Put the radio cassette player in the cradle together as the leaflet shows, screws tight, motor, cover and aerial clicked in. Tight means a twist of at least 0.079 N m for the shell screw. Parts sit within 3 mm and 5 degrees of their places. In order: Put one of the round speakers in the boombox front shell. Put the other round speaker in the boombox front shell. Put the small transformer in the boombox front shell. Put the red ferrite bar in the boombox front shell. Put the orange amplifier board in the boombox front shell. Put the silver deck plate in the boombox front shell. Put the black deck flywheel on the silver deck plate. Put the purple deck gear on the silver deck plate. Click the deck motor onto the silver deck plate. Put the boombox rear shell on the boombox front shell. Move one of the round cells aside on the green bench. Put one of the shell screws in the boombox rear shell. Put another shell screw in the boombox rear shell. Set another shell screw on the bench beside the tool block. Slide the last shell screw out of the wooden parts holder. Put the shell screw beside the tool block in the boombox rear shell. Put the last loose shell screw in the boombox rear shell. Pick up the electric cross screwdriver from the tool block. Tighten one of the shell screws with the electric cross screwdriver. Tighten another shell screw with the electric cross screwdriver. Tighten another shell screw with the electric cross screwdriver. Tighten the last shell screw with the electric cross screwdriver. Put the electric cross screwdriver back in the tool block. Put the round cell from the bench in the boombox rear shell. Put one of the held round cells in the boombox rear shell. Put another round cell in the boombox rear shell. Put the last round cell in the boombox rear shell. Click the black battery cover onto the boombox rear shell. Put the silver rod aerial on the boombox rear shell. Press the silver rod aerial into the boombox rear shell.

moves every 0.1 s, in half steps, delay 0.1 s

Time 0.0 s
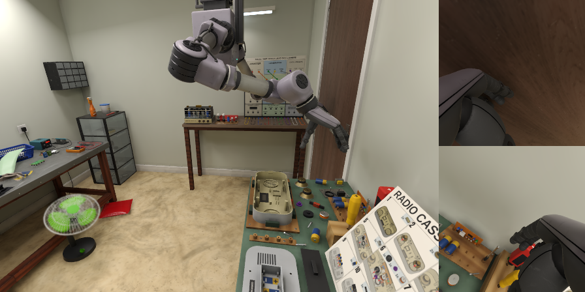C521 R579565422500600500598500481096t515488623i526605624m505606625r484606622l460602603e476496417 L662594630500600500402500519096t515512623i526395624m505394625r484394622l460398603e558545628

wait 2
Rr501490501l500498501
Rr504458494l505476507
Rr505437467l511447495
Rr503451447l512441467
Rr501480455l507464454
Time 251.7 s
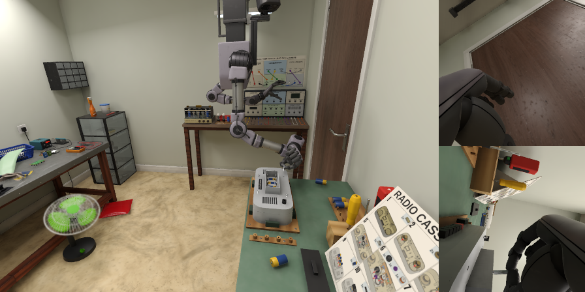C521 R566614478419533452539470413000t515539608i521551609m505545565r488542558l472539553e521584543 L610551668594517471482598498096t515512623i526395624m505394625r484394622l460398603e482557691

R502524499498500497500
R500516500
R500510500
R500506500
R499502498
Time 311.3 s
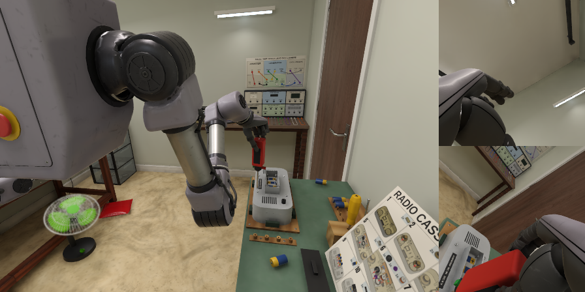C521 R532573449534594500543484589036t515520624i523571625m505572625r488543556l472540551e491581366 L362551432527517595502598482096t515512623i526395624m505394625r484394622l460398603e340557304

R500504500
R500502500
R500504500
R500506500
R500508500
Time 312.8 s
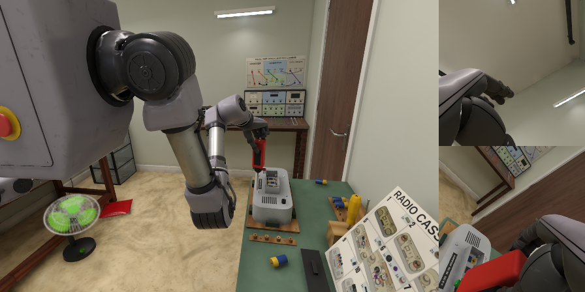C521 R532574449534594501543483589036t514521624i523571625m505572625r488543556l472540551e490582365 L362551432527516595502598482096t515512623i526395624m505394625r484394622l460398603e340557304

R498512497
hold
hold
hold
hold
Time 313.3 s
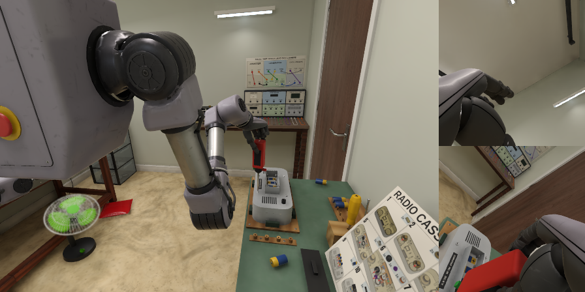C521 R532575449535594501543483589036t514521624i523571625m505572625r488543556l472540551e490582365 L362551432527516595502598482096t515512623i526395624m505394625r484394622l460398603e340557304

R499512498
hold
hold
hold
R499512498
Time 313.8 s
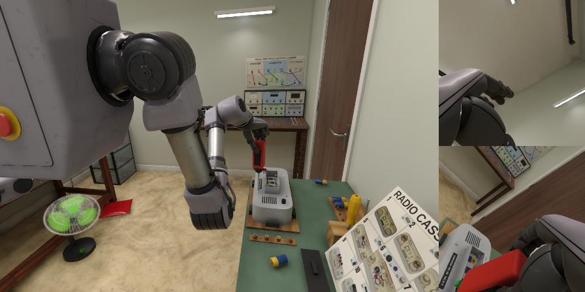C521 R532575449535594501543483589036t514521624i523571625m505572625r488543556l472540551e490582365 L362551432527516595502598482096t515512623i526395624m505394625r484394622l460398603e340557304

hold
Rt508544481i499478493
R499512498
hold
hold
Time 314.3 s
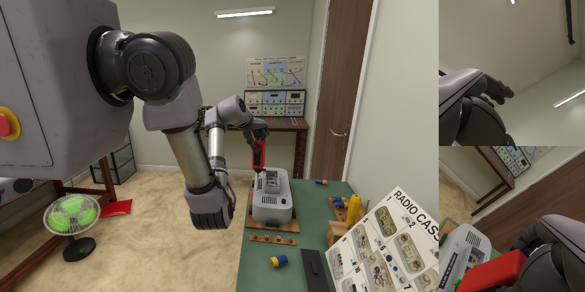C521 R532575449535594501543483589036t515521624i523571625m505572625r488543556l472540551e490582365 L362551432527516595502598482096t515512623i526395624m505394625r484394622l460398603e340557304

hold
hold
R499512498
hold
R499512498
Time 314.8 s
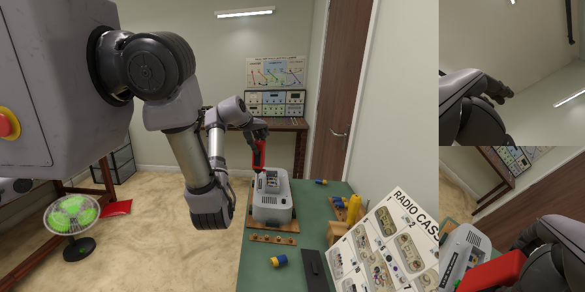C521 R532575449534594501543484589036t515521624i523571625m505572625r488543556l472540551e490582365 L362551432527516595502598482096t515512623i526395624m505394625r484394622l460398603e340557304

hold
hold
R499514498
hold
hold
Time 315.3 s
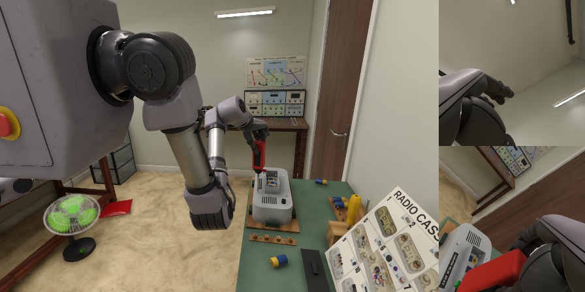C521 R532575449534594501543484589036t515521624i523571625m505572625r488543556l472540551e490582364 L362551432527516595502598482096t515512623i526395624m505394625r484394622l460398603e340557304

hold
hold
R499510498
hold
R499510498
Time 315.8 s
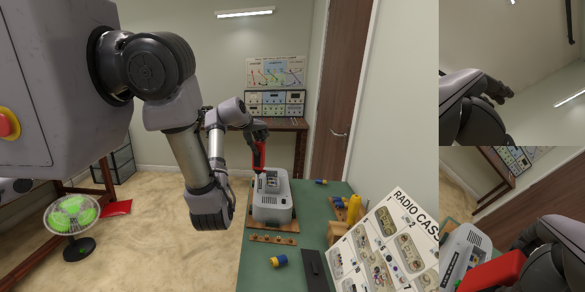C521 R532576449534594501543484589036t515521624i523571625m505572625r488543556l472540551e490582364 L362551432527516595502598482096t515512623i526395624m505394625r484394622l460398603e340557304

hold
hold
hold
hold
R500510497
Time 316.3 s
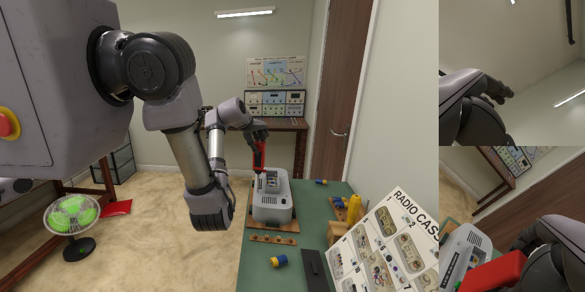C521 R532576449535594501542483589036t512521624i523570625m505573625r488543556l472540551e490582364 L362551432527516595502598482096t515512623i526395624m505394625r484394622l460398603e340557304

R500510497t512545482i499480494
R500510497
Rt516546481i499482495m499477491
R499512496t517547480i499483495
hold
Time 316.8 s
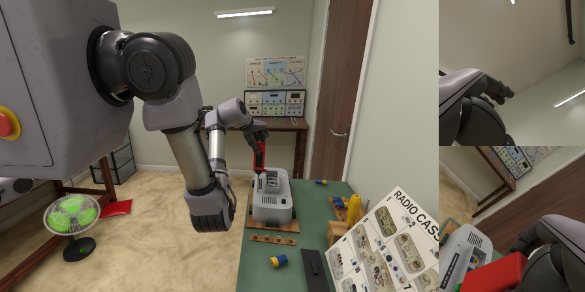C521 R532577449535594502541483590036t508519624i522568624m505573624r488543556l472540551e490582363 L362551432527516595502598482096t515512623i526395624m505394625r484394622l460398603e340557304

Rt518547480m499478492
hold
hold
Rt519547480m499478492
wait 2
R499506498t519547479m499478492
R499502498
R499498498498500501500
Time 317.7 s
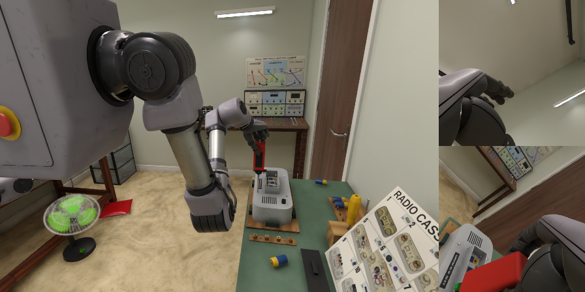C521 R532576449535594502540483590036t510519624i522568624m505572624r488543556l472540551e491582363 L362551432527516595502598482096t515512623i526395624m505394625r484394622l460398603e340557304

R498496497500492500500t519548478
R498496497501484502500
R498494497501480502500
R499494498501480502500t515547479i499480494m499478492
R498496501501480502500
